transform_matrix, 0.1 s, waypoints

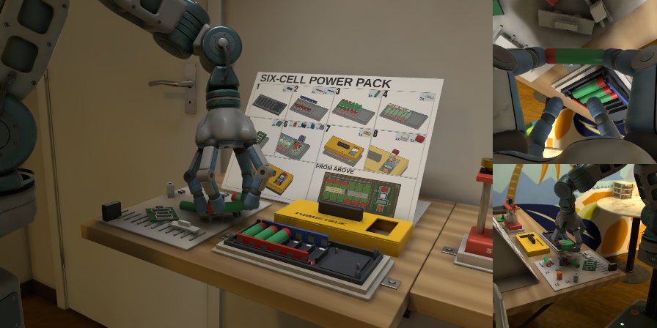R 410 -296 858, -27 -16 -95, -21 -95 22, 74, tips 0 -56 157, 54 0 157, 0 37 154, -37 0 154. Base. Camera -248 -485 1095, 94 23 -24, 24 -97 2
matrix: 0.942 -0.206 -0.265 0.410 -0.253 -0.954 -0.158 -0.296 -0.221 0.216 -0.951 0.858; gripper: 0.074; thumb: 0.000 -0.056 0.157; index: 0.054 0.000 0.157; middle: 0.000 0.037 0.154; ring: -0.037 0.000 0.154
base: 0.000 0.000 0.000

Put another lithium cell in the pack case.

matrix: 0.941 -0.210 -0.266 0.391 -0.259 -0.952 -0.163 -0.336 -0.219 0.222 -0.950 0.873; gripper: 0.060; thumb: 0.000 -0.045 0.156; index: 0.035 0.000 0.154; middle: 0.000 0.036 0.154; ring: -0.036 0.000 0.154
base: 0.000 0.000 -0.001
